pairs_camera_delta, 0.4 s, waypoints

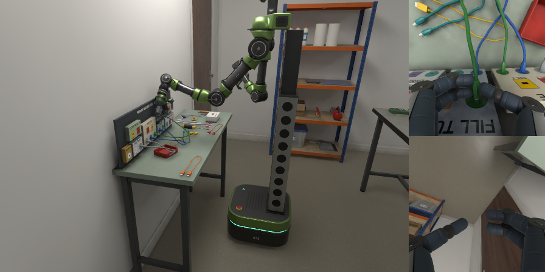R 342 -424 2366, -1 77 63, -96 17 -23, 27, tips 0 -22 130, 12 22 130, -12 21 131. L -275 -121 1712, -2 93 38, -37 34 -86, 6, tips 0 11 127, 12 -12 130, -12 -12 130. Base. Camera 1544, 0 -93 -37

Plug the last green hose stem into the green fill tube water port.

R: position x=+0 y=+0 z=+0 grip=-1 thumb thumb_x=+0 thumb_y=+0 thumb_z=+0 index index_x=+0 index_y=+1 index_z=+0 middle middle_x=+0 middle_y=+1 middle_z=+0 | L: position x=-17 y=-4 z=+3 rotation rx=+0.0 ry=+0.0 rz=+0.1 grip=-6 thumb thumb_x=+0 thumb_y=-19 thumb_z=-15 index index_x=+0 index_y=+17 index_z=-10 middle middle_x=+0 middle_y=+18 middle_z=-11 | base forward=+0 left=+0 turn_left=+0.0
